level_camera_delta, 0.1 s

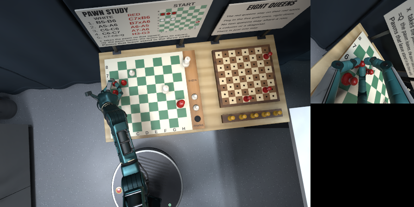R -202 978 217, 7 56 82, 89 -41 21, 12, tips 0 -14 153, 12 7 152, -14 8 152. Base. Camera 1015, 0 99 12, 100 0 0

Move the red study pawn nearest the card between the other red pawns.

R500502500500500500488t500501500i499499500m501499500
